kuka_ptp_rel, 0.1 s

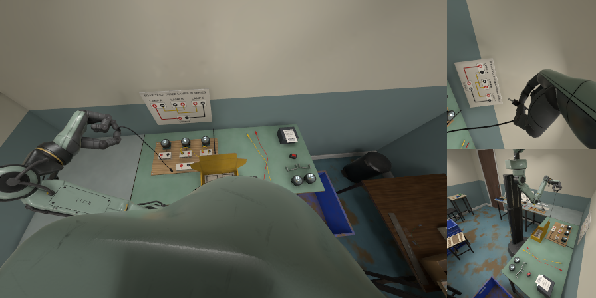R joints -94 33 116 -84 -105 -15, 285 452 588, 67 -43 -61, 71 61 35, 0, tips 23 43 129, 26 65 132, 8 54 75, -14 52 67. Torso joints 831. Base. Camera 93 20 994, 48 15 -86, 31 -95 0

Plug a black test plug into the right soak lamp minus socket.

PTP_REL {A1 -1.32, A2 0.43, A3 -1.43, A4 -0.92, A5 -0.35, A6 1.14}
